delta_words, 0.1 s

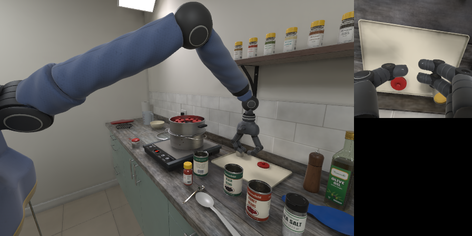R 353 371 778, -1 100 0, -60 -1 80, 18, tips 0 -21 159, 15 19 160, -15 19 160. Base. Camera 468, -1 22 98, 100 3 0

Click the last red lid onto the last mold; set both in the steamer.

R right 64 down 11 away 14 cw 2 open 1t500500500i500500500m500500500 B500500500
